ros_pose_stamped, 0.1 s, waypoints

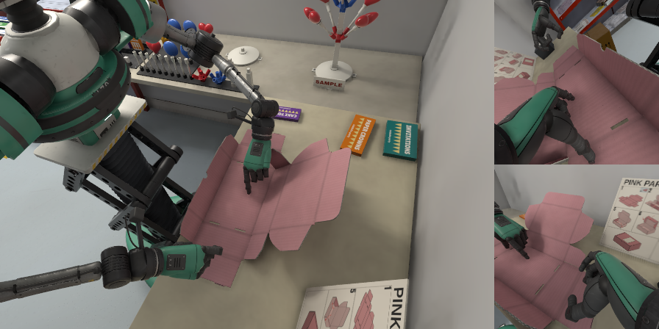R 391 -180 78, -7 55 -84, 98 19 5, 33, tips 15 13 109, 15 80 110, 6 43 74, -10 40 66, -21 39 59. L 419 100 12, 2 -1 -100, -3 100 -1, 76, tips 15 16 121, 15 -105 124, 6 -44 74, -10 -40 66, -22 -39 59. Base. Camera 670 -374 773, -30 53 -79, 92 37 -11
right_pose: {position: {x: 0.3913, y: -0.1801, z: 0.0776}, orientation: {x: -0.605, y: -0.743, z: -0.199, w: 0.206}}
right_gripper: {position: 0.0332}
right_thumb: {thumb_x: 0.0152, thumb_y: 0.0135, thumb_z: 0.1092}
right_index: {index_x: 0.0152, index_y: 0.0800, index_z: 0.1102}
right_middle: {middle_x: 0.0061, middle_y: 0.0435, middle_z: 0.0739}
right_ring: {ring_x: -0.0099, ring_y: 0.0402, ring_z: 0.0662}
right_little: {little_x: -0.0214, little_y: 0.0392, little_z: 0.0595}
left_pose: {position: {x: 0.4186, y: 0.0999, z: 0.0117}, orientation: {x: -0.015, y: 1.000, z: -0.007, w: 0.009}}
left_gripper: {position: 0.0758}
left_thumb: {thumb_x: 0.0148, thumb_y: 0.0164, thumb_z: 0.1205}
left_index: {index_x: 0.0154, index_y: -0.1052, index_z: 0.1237}
left_middle: {middle_x: 0.0063, middle_y: -0.0436, middle_z: 0.0739}
left_ring: {ring_x: -0.0100, ring_y: -0.0399, ring_z: 0.0658}
left_little: {little_x: -0.0217, little_y: -0.0393, little_z: 0.0595}
base: {forward: 0.0000, left: 0.0000, turn_left: 0.000}

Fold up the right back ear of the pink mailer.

right_pose: {position: {x: 0.4036, y: -0.1976, z: 0.0767}, orientation: {x: -0.597, y: -0.741, z: -0.215, w: 0.219}}
right_gripper: {position: 0.0330}
right_thumb: {thumb_x: 0.0160, thumb_y: 0.0138, thumb_z: 0.1094}
right_index: {index_x: 0.0149, index_y: 0.0800, index_z: 0.1101}
right_middle: {middle_x: 0.0062, middle_y: 0.0435, middle_z: 0.0733}
right_ring: {ring_x: -0.0103, ring_y: 0.0403, ring_z: 0.0656}
right_little: {little_x: -0.0206, little_y: 0.0391, little_z: 0.0579}
left_pose: {position: {x: 0.4157, y: 0.1042, z: -0.0018}, orientation: {x: -0.014, y: 1.000, z: 0.015, w: 0.003}}
left_gripper: {position: 0.0608}
left_thumb: {thumb_x: 0.0132, thumb_y: 0.0159, thumb_z: 0.1206}
left_index: {index_x: 0.0190, index_y: -0.0917, index_z: 0.1274}
left_middle: {middle_x: 0.0063, middle_y: -0.0437, middle_z: 0.0740}
left_little: {little_x: -0.0214, little_y: -0.0393, little_z: 0.0596}
base: {forward: -0.0006, left: -0.0007, turn_left: 0.000}
